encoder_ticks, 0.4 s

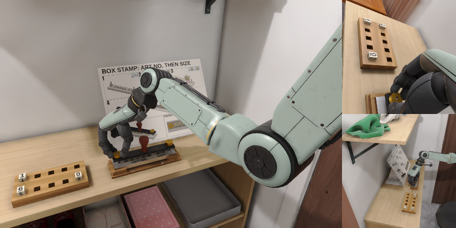R joints -37 15 87 22 -72 -38, 480 409 66, -1 -1 -100, 29 96 -1, 15, tips 20 38 148, 31 73 150, 7 72 149, -13 52 68. Torso joints 736. Camera -139 291 508, 89 -6 -45, -6 -100 3
1630,2216,3033,2298,1224,1618,15,20,38,148,31,73,150,7,72,149,-13,52,68,736

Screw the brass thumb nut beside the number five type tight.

1605,2183,3075,2210,1275,1781,0,24,63,140,28,59,145,7,61,144,-13,52,68,736
